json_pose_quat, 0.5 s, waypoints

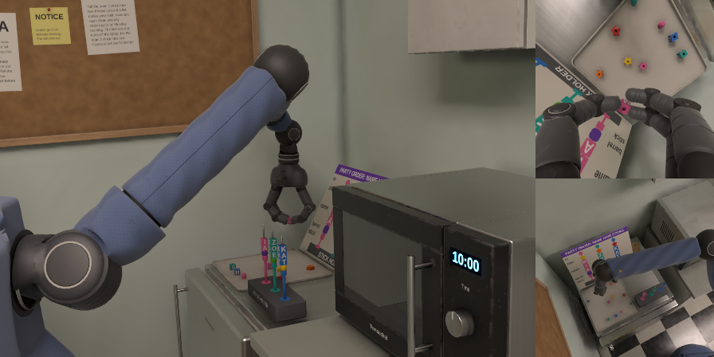R 745 -640 136, 3 3 -100, 41 91 4, 7, tips 0 -17 158, 15 10 159, -15 15 160. Base. Camera -1040 -617 597, 98 2 -18, 1 -100 -5
{"arm": {"position": [0.745, -0.640, 0.136], "rotation": [0.010, 0.211, 0.977, 0.018], "gripper": 0.007, "thumb": [0.000, -0.017, 0.158], "index": [0.015, 0.010, 0.159], "middle": [-0.015, 0.015, 0.160]}, "base": [0.000, 0.000, 0.000]}

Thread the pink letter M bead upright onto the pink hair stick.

{"arm": {"position": [0.633, -0.609, 0.204], "rotation": [-0.006, -0.105, 0.994, 0.016], "gripper": 0.000, "thumb": [0.000, -0.014, 0.157], "index": [0.015, 0.009, 0.159], "middle": [-0.015, 0.013, 0.160]}, "base": [0.000, 0.000, -0.001]}
